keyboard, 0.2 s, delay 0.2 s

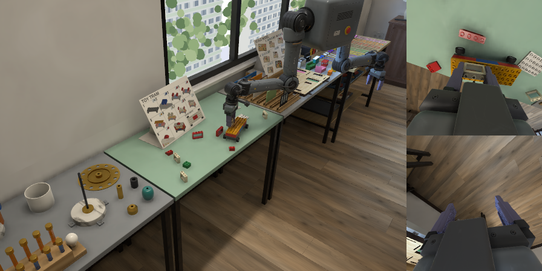R 1232 1003 2211, 0 100 0, 34 0 -94, 94. L 162 988 1666, 0 100 0, 43 0 90, 47. Base. Camera 1080, 0 54 84, 100 0 0

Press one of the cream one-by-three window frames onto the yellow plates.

L> a1 s1 x10
